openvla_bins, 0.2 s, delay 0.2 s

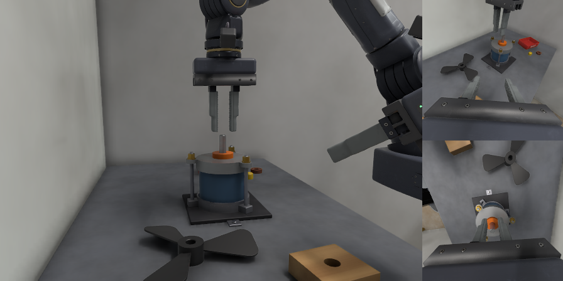R 24 -29 581, 1 99 15, -99 3 -12, 23. L 188 11 427, -64 44 63, 65 -12 75, 56. Base. Camera 235, -1 -99 -15

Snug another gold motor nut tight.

139 129 124 128 61 118 54 128 128 128 128 128 128 129 128 128 128
